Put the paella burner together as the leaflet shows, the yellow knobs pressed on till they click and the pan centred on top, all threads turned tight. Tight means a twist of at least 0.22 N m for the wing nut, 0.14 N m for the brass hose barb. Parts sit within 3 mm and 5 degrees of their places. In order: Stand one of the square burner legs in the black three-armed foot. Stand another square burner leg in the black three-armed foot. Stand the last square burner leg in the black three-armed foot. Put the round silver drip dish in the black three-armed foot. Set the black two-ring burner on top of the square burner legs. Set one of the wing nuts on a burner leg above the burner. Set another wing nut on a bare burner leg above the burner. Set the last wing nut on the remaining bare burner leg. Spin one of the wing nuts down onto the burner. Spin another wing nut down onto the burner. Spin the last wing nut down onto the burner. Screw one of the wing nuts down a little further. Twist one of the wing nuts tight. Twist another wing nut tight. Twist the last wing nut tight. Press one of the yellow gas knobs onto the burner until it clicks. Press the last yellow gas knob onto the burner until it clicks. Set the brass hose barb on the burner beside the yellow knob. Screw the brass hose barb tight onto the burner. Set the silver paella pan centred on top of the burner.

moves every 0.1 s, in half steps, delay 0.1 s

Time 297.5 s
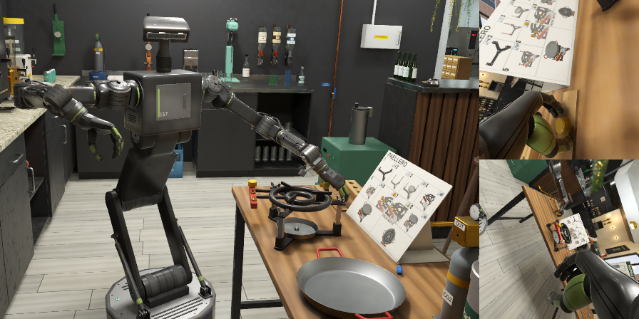C516 R403607599528591469586491551027t515526625i521568626m504568625r487569622l473570609e322573655 L609680716526594522424506565041t515481624i524426625m507425625r490460566l479461560e536620784

Lt500496500i500505500m500505500
Lt500496500i500505500m500505500
Lt500496500i500505500m500505500
Lt500495500i500505500m500505500
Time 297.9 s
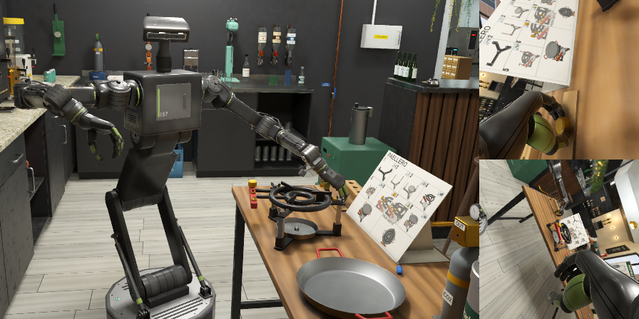C516 R403607599528591469586491551027t515526625i521568626m504568625r487569622l473570609e322573655 L609680716526594522424506565030t515476625i524432625m507432625r490460566l479461560e536620783

Lt499500500i500505500m499500500
Li500502500
Lt501486497i499505499m500507498r500500499l500500499
Lt503473492i498510497m500513496r500500497l500500497
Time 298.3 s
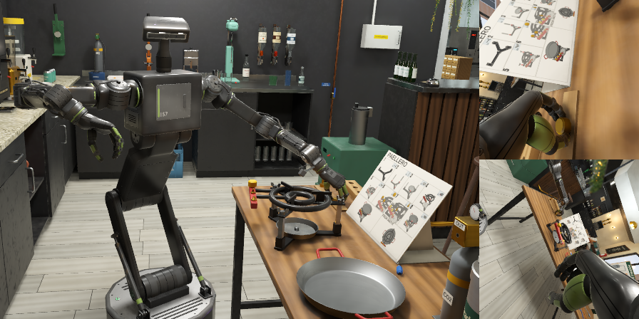C516 R403607599528591469586491551027t515526625i521568626m504568625r487569622l473570609e322573655 L609679716526594522424506565026t515476625i524435626m506433625r490460566l479461559e536620783

Lt503474492m500512496l501500497
Lt503475492i498512496m499513495r500500497
Lt502475492i498513496r500500497l501499497
Lm500513495
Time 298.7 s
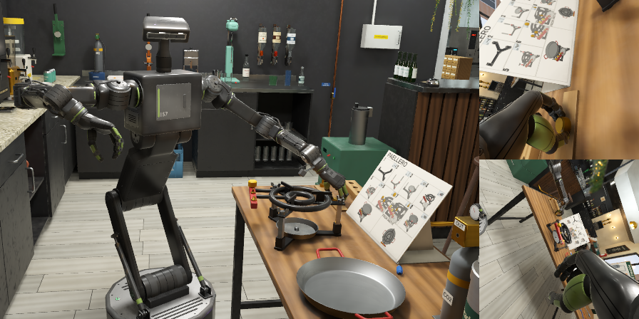C516 R403607599528591469586491551027t515526625i521568626m504568625r487569622l473570609e322573655 L609680716526594522424506565024t515473624i524435626m506434625r490460563l479461556e536620783

Lt502473491r500500497l500500498
Li498514495m500513494r500500497l500500498
L499494502t503472490m499514494l500500498
L499478502t503471490r500499497l500499498
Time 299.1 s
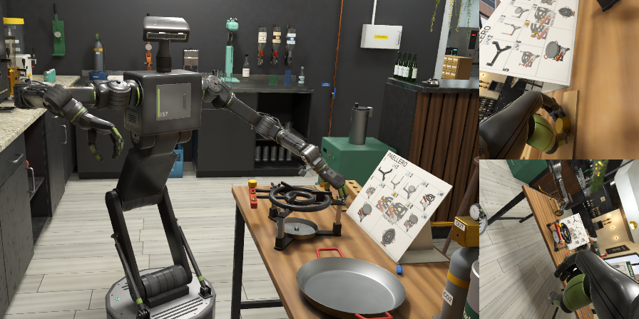C516 R403607599528591469586491551027t515526625i521568626m504568625r487569622l473570609e322573655 L609679716526594522424506565023t515474624i524436625m506435625r490460559l479460553e536620784

L498460499t503470489
L492440493i498515495m500514494l500499499
L479426485t503469489m500515494r499499499l500499499
L460424470498502499500t503469488
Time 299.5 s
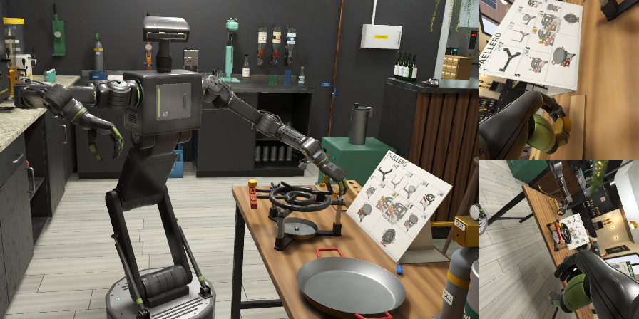C516 R403607599528591469586491551027t515526625i521568626m504568625r487569622l473570609e322573655 L608670715527594522424506565023t516473624i524435625m506435625r490459557l479459551e537618785

L443428456498504496500t503467487i498516494m500516493r500499499
L428432443497506495500t503466486i498517494r500498499
L419434435495508496500
L416440432497508497500m499517493
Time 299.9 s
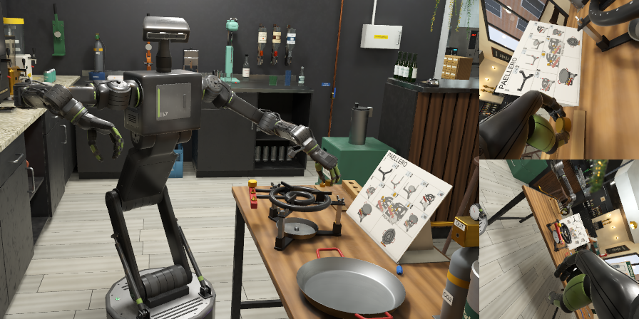C516 R403607599528591469586491551027t515526625i521568626m504568625r487569622l473570609e322573655 L593653703531593519427510568023t515473624i525436625m507434625r490457556l478459551e538616784

L414442431497508497500e502504454
L413448430497508497500e502504446
L411450429498508499500
L408456429500508500500
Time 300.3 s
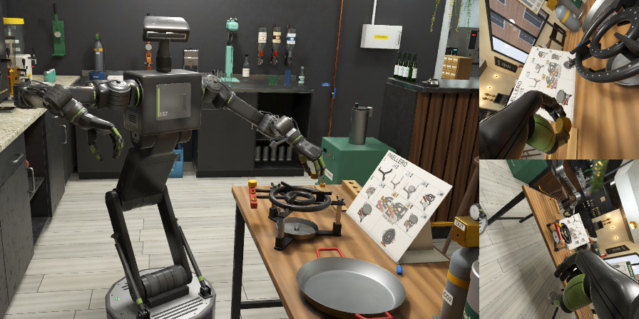C516 R403607599528591469586491551027t515526625i521568626m504568625r487569622l473570609e322573655 L577643689534593515431513571023t515473624i525436625m507434625r490457556l478459551e538617776

L410458427498508499500
L408462426499510502500
L408464426500510503500
L408466426500508503500
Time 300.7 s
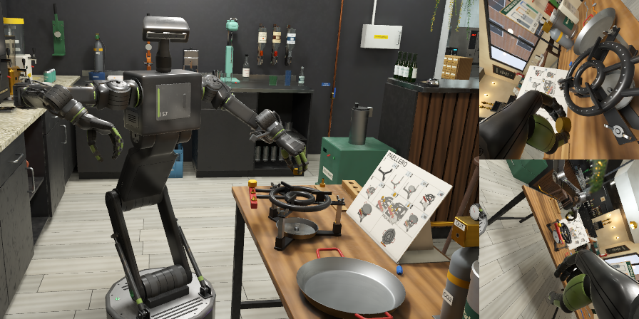C516 R403607599528591469586491551027t515526625i521568626m504568625r487569622l473570609e322573655 L554634671534593512437513576023t515473624i525436625m507434625r490457556l478459551e535619754

L408470426502508504500t505467487i496517494e473488406
L408476426505510504500
L405482423505510504500
L407490425505508504500
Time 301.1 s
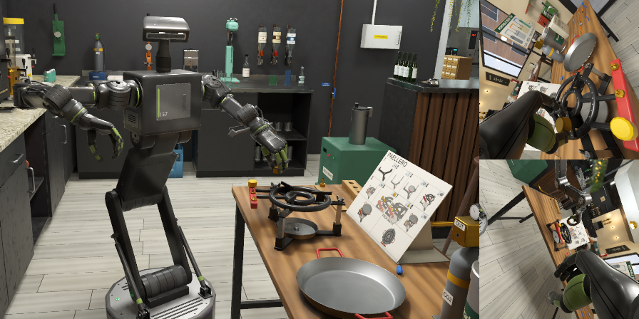C516 R403607599528591469586491551027t515526625i521568626m504568625r487569622l473570609e322573655 L537629656533593512441510580023t517473624i524435625m506435625r490457556l478459551e530617739

L410496427505508504500
L428512443505508504500
L449528461503506503500
L472538481t501466487m499516493
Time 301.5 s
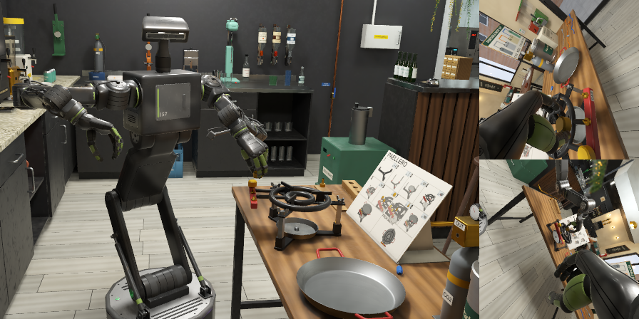C516 R403607599528591469586491551027t515526625i521568626m504568625r487569622l473570609e322573655 L520631642532594514445506583023t517473624i524435625m506435625r490457556l478459551e519615722

L490536494
L497522500
L500508503
hold
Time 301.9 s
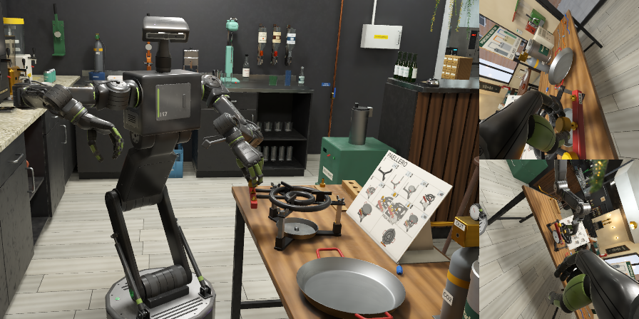C516 R403607599528591469586491551027t515526625i521568626m504568625r487569622l473570609e322573655 L517637640531594514446505584023t516473624i524435625m505435625r490457556l478459551e515618721

hold
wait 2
L502496504
L500496506
hold
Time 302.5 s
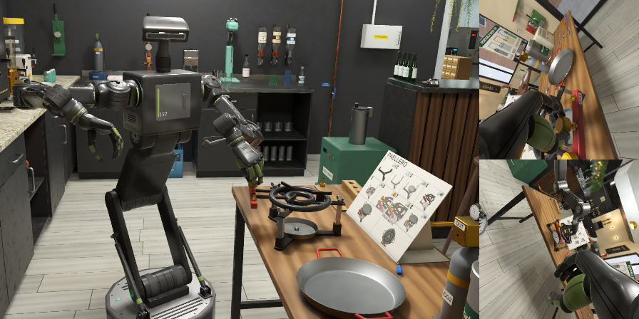C516 R403607599528591469586491551027t515526625i521568626m504568625r487569622l473570609e322573655 L517637640531594514446506584023t516473624i524435625m505435625r490457556l478459551e516618721

L502498504
hold
L500498503
L500502503499500502500
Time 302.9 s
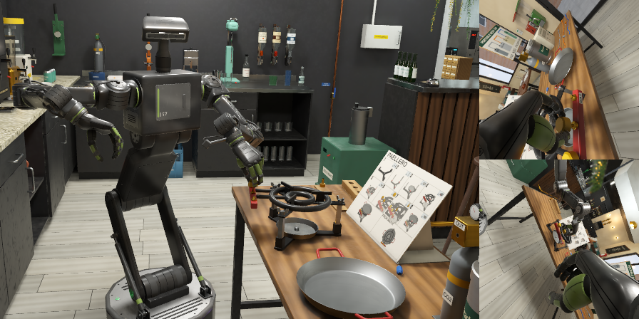C516 R403607599528591469586491551027t515526625i521568626m504568625r487569622l473570609e322573655 L517637640531594514446506584023t516473624i524435625m505435625r490457556l478459551e516618722

L503508503497500503500
L503510503496500505500
L500508503t501467487
L500504503
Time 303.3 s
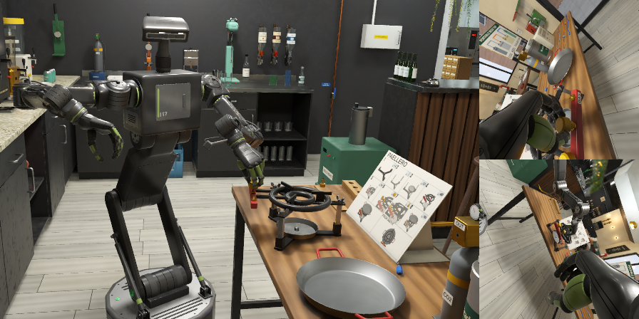C516 R403607599528591469586491551027t515526625i521568626m504568625r487569622l473570609e322573655 L517639640529595513445506584023t516473624i524435625m505435625r490457556l478459551e516619723

L503502503
hold
L500498506e504494498
L498498506
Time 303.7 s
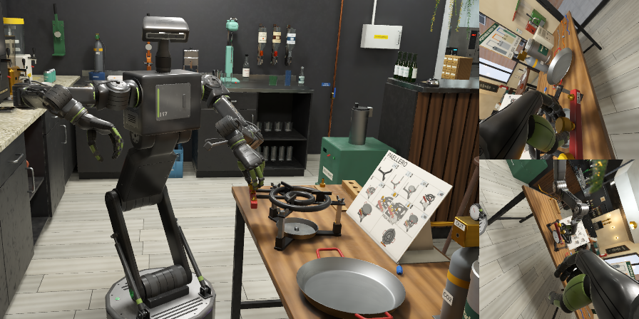C516 R403607599528591469586491551027t515526625i521568626m504568625r487569622l473570609e322573655 L518640640529595513446506584023t515473624i523436625m505435625r490457556l478459551e516619723

L496498505
L497500500
L500500500
L502500501
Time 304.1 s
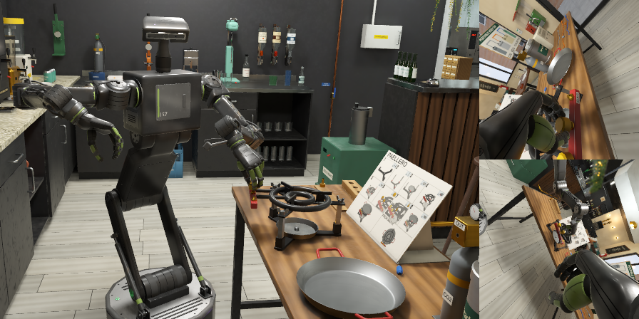C516 R403607599528591469586491551027t515526625i521568626m504568625r487569622l473570609e322573655 L517640640529595513446506584023t515473624i523436625m505435625r490457556l478459551e516619723

L502502504
hold
L502500504
hold
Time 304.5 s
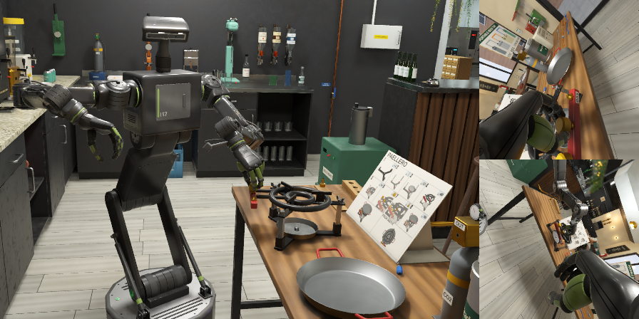C516 R403607599528591469586491551027t515526625i521568626m504568625r487569622l473570609e322573655 L517640640529595512446506584023t515473624i523436625m505435625r490457556l478459551e516619723

hold
L500506503
L500512503
L502514504
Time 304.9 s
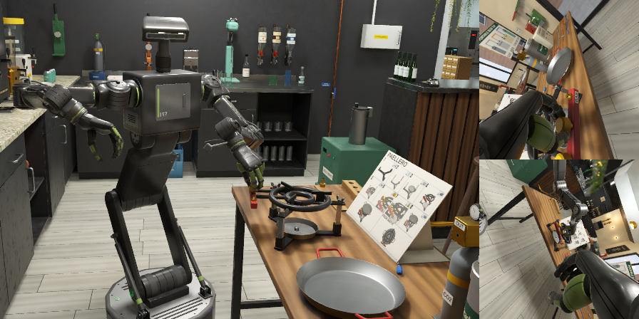C516 R403607599528591469586491551027t515526625i521568626m504568625r487569622l473570609e322573655 L517642640529595513446506584023t515473624i523436625m505435625r490457556l478459551e516619723

L502512504
L502518504
L503522503
L505522504
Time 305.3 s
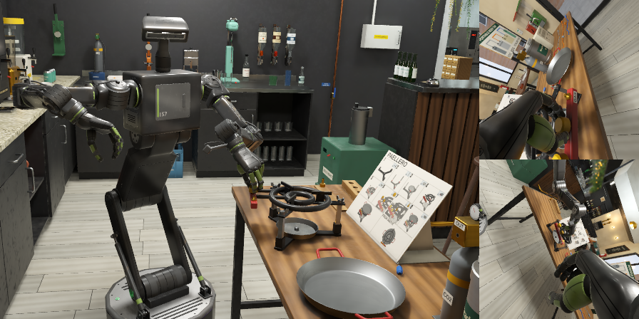C516 R403607600528591468586491551027t515526625i521568626m504568625r487569622l473570609e322573655 L517643640530595511446507584022t514473624i523436625m505435625r490457556l478459551e516620724

hold
hold
L503510505
L503502505t505466486
L502494504
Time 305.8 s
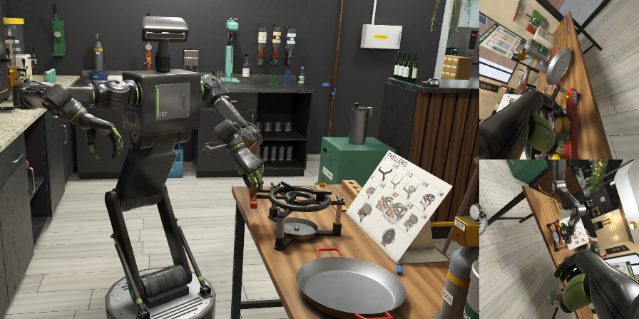C516 R403607599528591469586491551027t515526625i521568626m504568625r487569622l473570609e322573655 L517643640530595512446507584023t514473624i523436625m505435625r490457556l478459551e516620724

L500486506
L500486506
hold
hold
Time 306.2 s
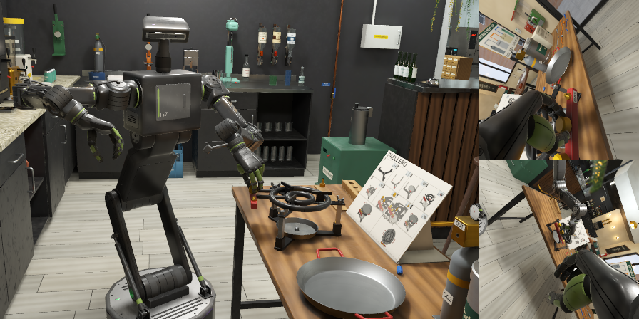C516 R403607599528591469586491551027t515526625i521568626m504568625r487569622l473570609e322573655 L517642640529595513446505584023t516473624i524436625m506435625r490457556l478459551e516620724

L500490503
L500494503t501474492i498513496m500513495
Lt500491498i499505499m500504499
Lt500501500i500499500m500499500
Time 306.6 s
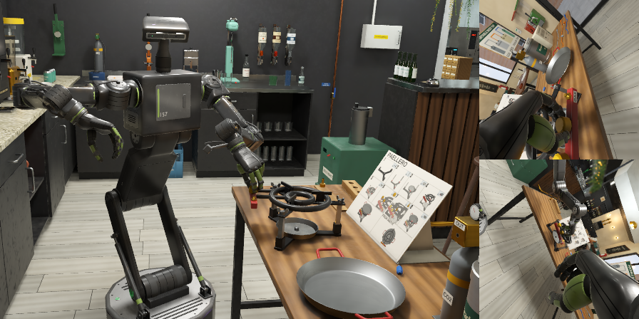C516 R403607599528591469586491551027t515526625i521568626m504568625r487569622l473570609e322573655 L517642640529595512446506584023t516473624i524435626m506435626r490457556l478459551e516620724

Lt500503500i500497500m500497500
Lt500504499i500495499m500495499
Lt499510499i500489499m500489499r500502504l500500503
Lt499508500m500492500r500501503l500501503
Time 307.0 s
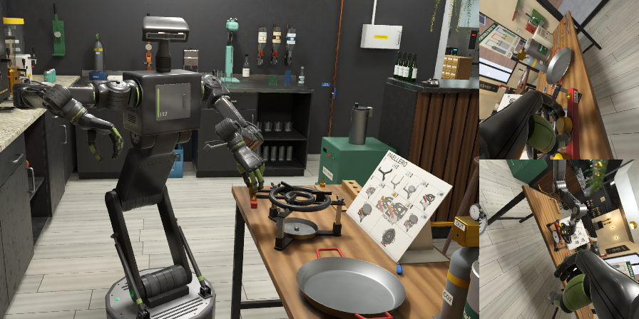C516 R403607599528591469586491551027t515526625i521568626m504568625r487569622l473570609e322573655 L518642640529595512446506584030t516477624i524431626m506431626r490457556l478459551e516620724

Lt499504500i500495500r500502507l501502506
L499496502r500501504l500501504
L497484503t500499500r500500504l500500503
L496468502r500500502l500500502
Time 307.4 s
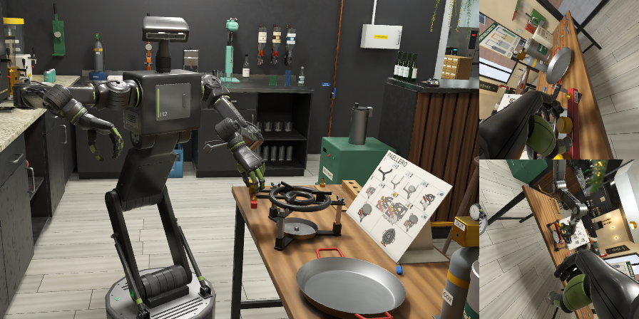C516 R403607599528591469586491551027t515526625i521568626m504568625r487569622l473570609e322573655 L517642640529595513446506584045t515484624i524423625m506423625r490459562l478460556e516620724

L494454500r500500502
L490446499m501500500
L492450501r500501501l501500501
L494462500r500501501
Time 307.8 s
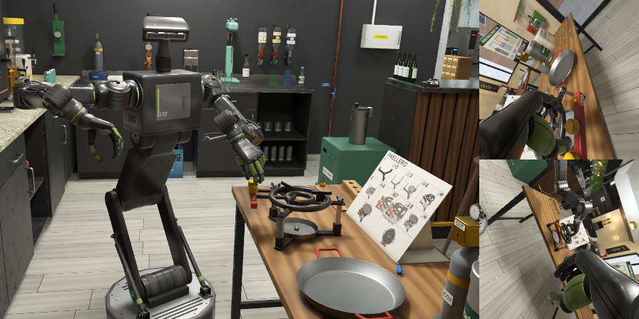C516 R403607599528591469586491551027t515526625i521568626m504568625r487569622l473570609e322573655 L516633639529595512446506584045t515483624i524423625m506423625r490459565l478460558e516616721

L499478502
Lr500500501
hold
hold
B503498504
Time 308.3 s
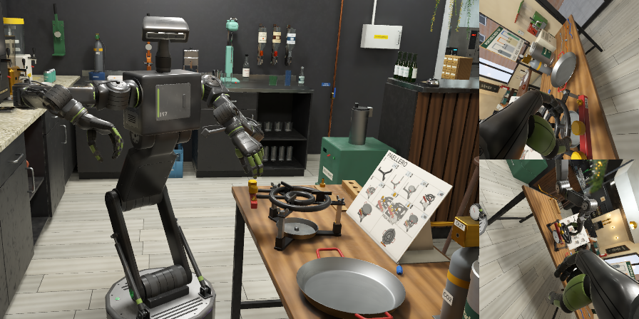C516 R403607599528591469586491551027t515526625i521568626m504568625r487569622l473570609e322573655 L515628639529595513446506584045t515483624i524423625m507423625r490460566l479460559e516614719

B511491514
B522482530
B533475545
B542469556
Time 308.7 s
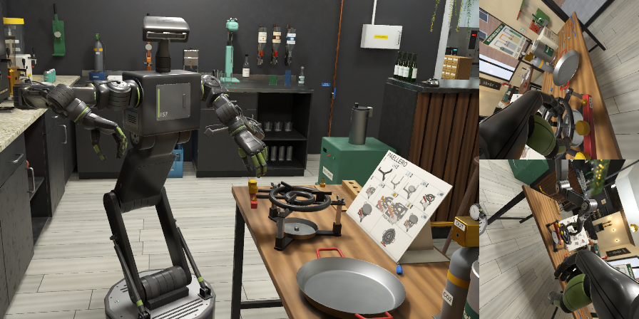C516 R411606592530590470582491556027t515526625i521568626m504568625r487569622l473570609e330573636 L521627638529595514441506580045t515483624i524423625m507423625r490460566l479460559e518614716

B547465562
B548464564
Ll500501500 B546465562
B541469556
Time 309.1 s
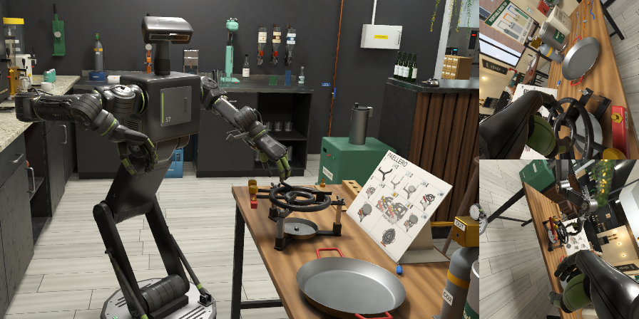C516 R438608568534591476572491568027t515526625i521568626m504568625r487569622l473570609e347573606 L539629632526595519429506570045t515483624i524423625m507423625r490460566l479460559e522614710

B532476544
B522483530
B511491515
hold
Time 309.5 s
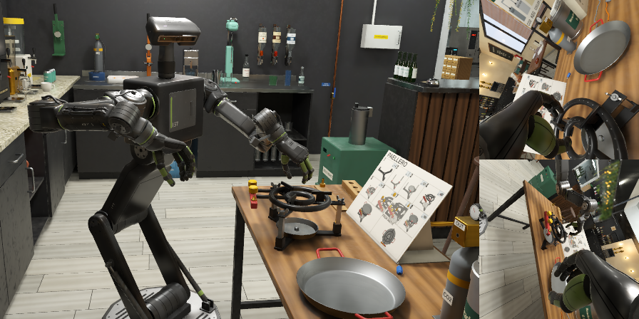C516 R464608555537591481562491578027t515526625i521568626m504568625r487569622l473570609e367573579 L555629631523595522420505559045t515483624i524423625m507423625r490460566l479461559e527614707

hold
hold
hold
hold
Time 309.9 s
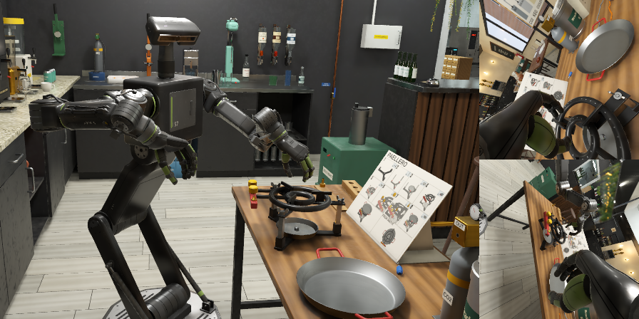C516 R464606556538590480562491578027t515526625i521568626m504568625r487569622l473570609e368573578 L555628633523595522419506559045t515483624i524423625m507423625r490460566l479461559e527614707

hold
hold
hold
hold
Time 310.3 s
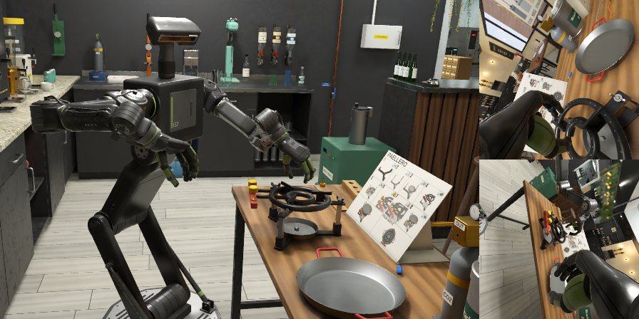C516 R465607555537591481562491578027t515526625i521568626m504568625r487569622l473570609e369573578 L555628631523595522419506559045t515483624i524423625m507423625r490460566l479461559e527614706

L506504526496496499500t500498500i500502500m500502500
L517512551494492498500t500495500m500503499r500500499
L529520580490488496500t500498500m500502500r499500500
L534522601487484494500t500494499i499502500m500503499r500500499
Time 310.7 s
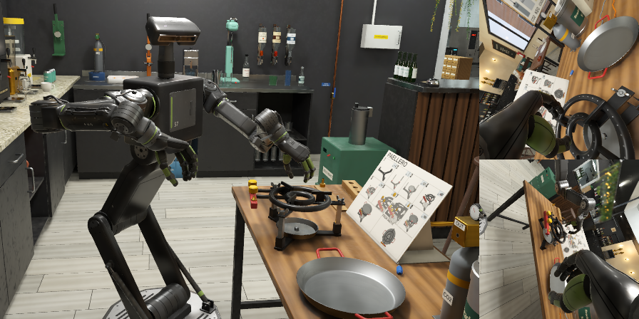C516 R464607555538591481562491578027t515526625i521568626m504568625r487569622l473570609e369573578 L558630638523595520417509556040t515480624i524425625m507425625r490460566l479461559e529619716

L538526618487480494500t500501500i500501500m499500500r500500501
L540528622487480494500e500530616
L539528621487482494500m500499501
L540530622488480492500
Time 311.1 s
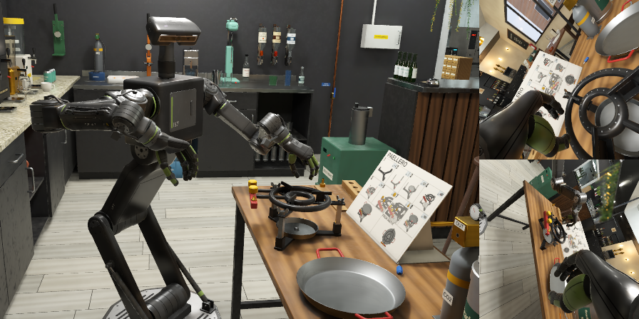C516 R464607555538591481562491578027t515526625i521568626m504568625r487569622l473570609e369573578 L565635659525596514412517544038t515480624i524426625m506426625r490460566l479461559e529625734

L542530620488480492500
L542530620488482492500
L540528622488482492500e469488616
L540528622490480494500e467478609
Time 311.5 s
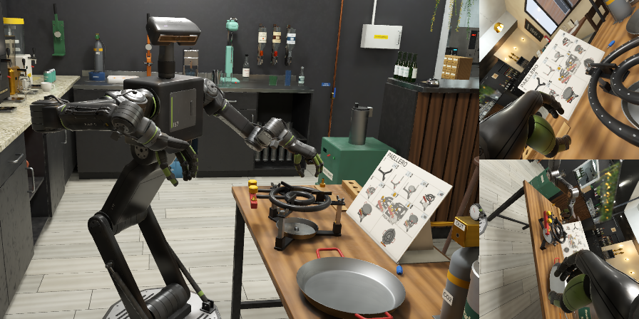C516 R464607555538591481562491578027t515526625i521568626m504568625r487569622l473570609e369573578 L575643688529595508408526528040t515481624i524426625m506426626r490460567l479461559e522627766

L540528619493480496500e466472598
L540530619493482499500e464466591
L542530620493482502500e468458583
L542530620495482503500e473454572
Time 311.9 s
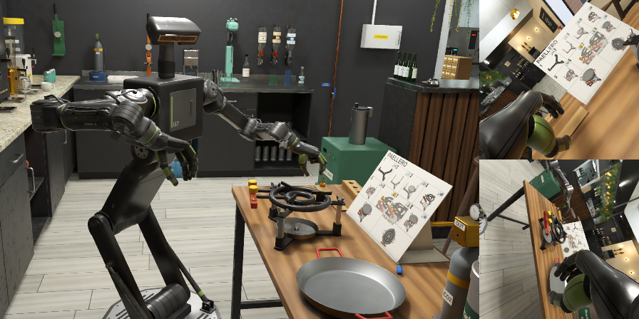C516 R464607555538591481562491578027t515526625i521568626m504568625r487569622l473570609e369573578 L583649710530595506405529515040t515481624i524426625m506426626r490460567l479461559e516622782

L543528622495482509500e476450561
L543528619494482513500e484448549
L544528620493480518500
L543528619492480522500
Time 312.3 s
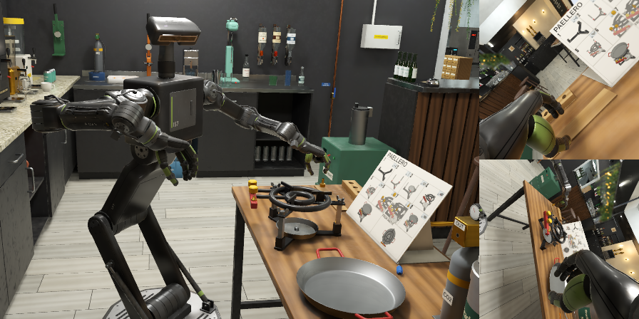C516 R464607555538591481562491578027t515526625i521568626m504568625r487569622l473570609e369573578 L592656736523597505403523501040t515481624i524426625m506426626r490460567l479461559e511611796

L541524615492482522500
L538524606493484520500
L530518584496488517500
L521512558497490513500
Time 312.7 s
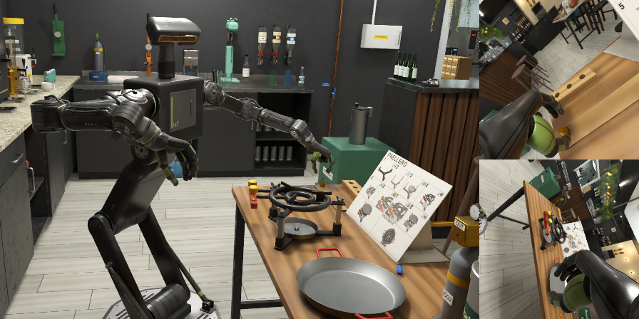C516 R464607555538591481562491578027t515526625i521568626m504568625r487569622l473570609e369574578 L601662760506600502401506486040t515481624i524426625m506426626r490460567l479461559e511604800

L509506529
L502500510499498502500
hold
L497498500
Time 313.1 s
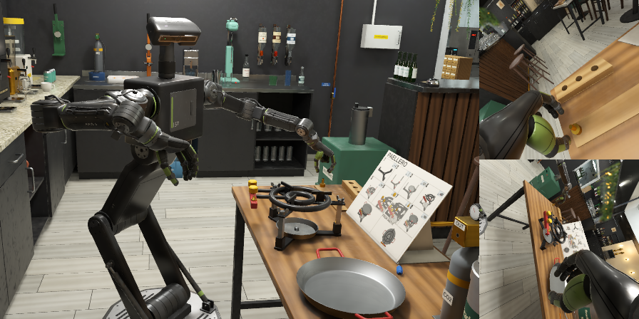C516 R465607555538591481562491578027t515526625i521568626m504568625r487569622l473570609e369574578 L604664768500600499402500482040t515481624i524426625m506426626r490460567l479461559e512604799

L498502499
L500514497
L500528497
L501540498
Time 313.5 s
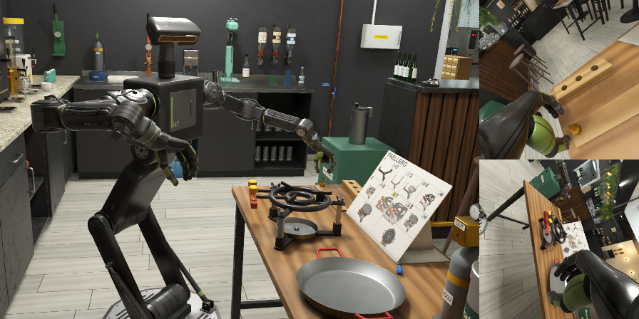C516 R464607555538591481562491578027t515526625i521568626m504568625r487569622l473570609e369574578 L604666767500600499402500482040t515481624i524426625m506426626r490460567l479461559e512606798

L500544500
L498544499
L499538502
L499532502
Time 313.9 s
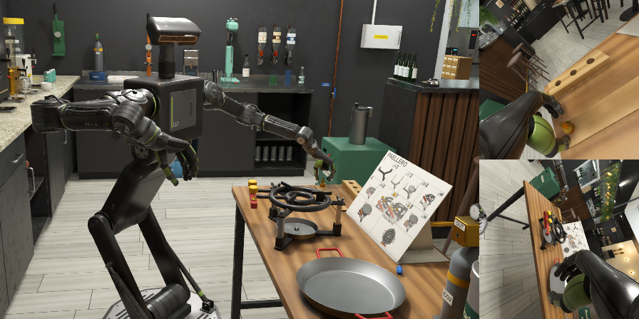C516 R465607555538591481562491578027t515526625i521568626m504568625r487569622l473570609e369574578 L604675767500600500402500482040t515481624i524426625m506426626r490460567l479461559e512610796

L497524500
L497512500
hold
hold
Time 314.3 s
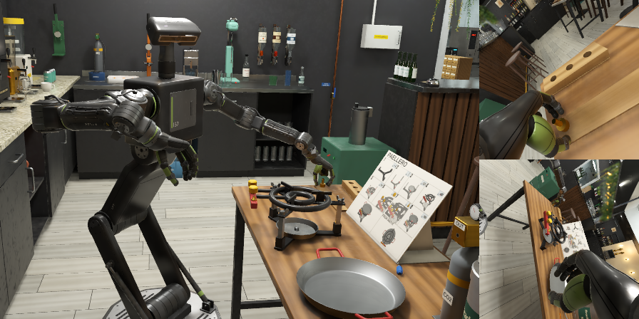C516 R465607555538591481562491578027t515526625i521568626m504568625r487569622l473570609e369574578 L604680767500600500402500482040t515481624i524426625m506426626r490460567l479461559e511613794

Lt500495500i500504500m500506499
hold
Li500504500m500505500
Lt500496500i500504500m500504500
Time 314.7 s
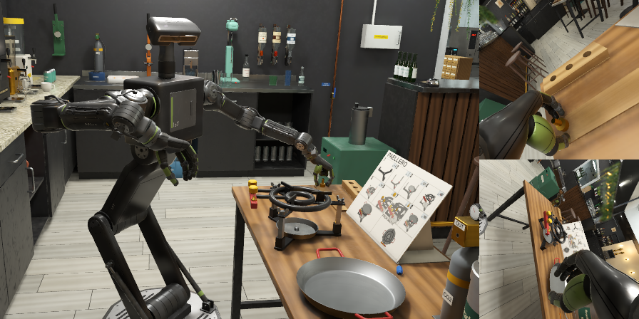C516 R464607555538591481562491578027t515526625i521568626m504568625r487569622l473570609e369574578 L604680767500600500402500482031t515477624i524430625m506431625r490460567l479461559e511613794

L500498500i500504500m500504500
Lt500496500i500504500m500505500
Lt500496500i500504500m500505500
L499498502t500496500i500504500m500505500
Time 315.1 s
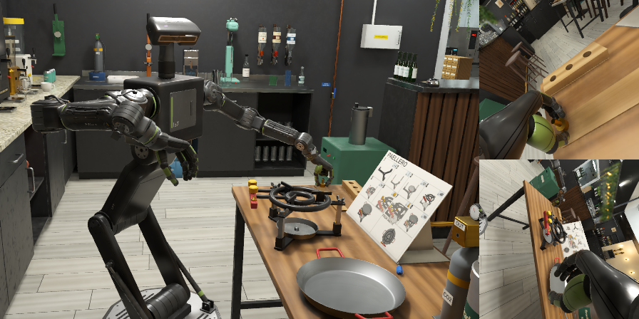C516 R464607555538591481562491578027t515526625i521568626m504568625r487569622l473570609e369574578 L604680767500600500402500482021t515472624i524435625m506436625r490460567l479461559e512613794

Lt500501500i500504500m499500500
Li500504500m500499500
Lt500498499i499500500m500502499r500500499
Lt501489498i499502499m500506498r500500498l500499499
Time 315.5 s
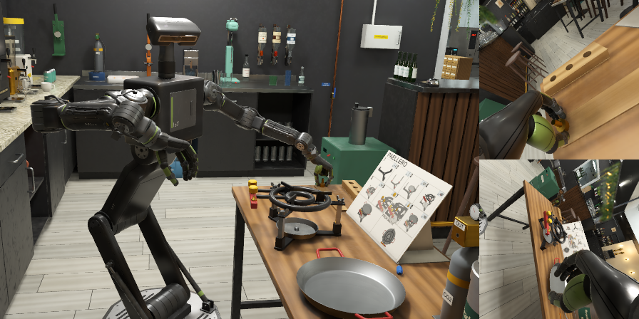C516 R464607555538591481562491578027t515526625i521568626m504568625r487569622l473570609e369574578 L604680767500600500402500482021t515473624i524438625m506437625r490460566l479461559e512613794

Lt501485497i499504499m500507498r500500497l501500497
Lt501488497r500500497l501500497
Lt500488496i499506498m500507497r500500497l501499497
Lt500486496i499507498m499508497r500500497l501500497
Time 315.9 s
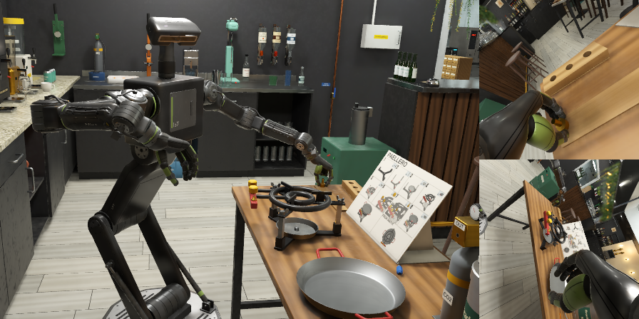C516 R464607555538591481562491578027t515526625i521568626m504568625r487569622l473570609e369574578 L604680767500600500402500482018t516470624i524438626m506438626r490460563l479461556e512613794

Lr500500497l500500498
Lt501485496r500500497l500500498
Li499507498m500508497r500499497l500499498
Lt501484495l500499498
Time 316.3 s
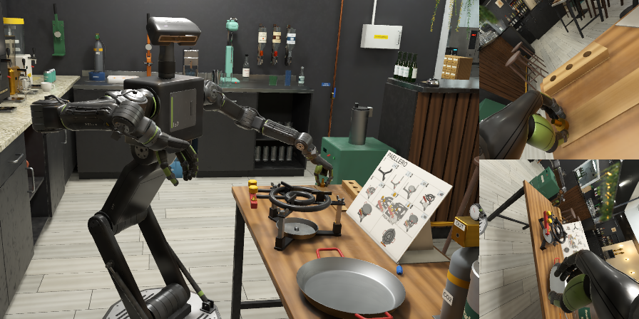C516 R464607555538591481562491578027t515526625i521568626m504568625r487569622l473570609e369574578 L604680767500600500402500482017t515470624i524438625m506438625r490460560l479460553e512613794

Li499507497m500509496r500499498
Ll500499499
L498498499t501483495r500499498
Li499508498l500499499
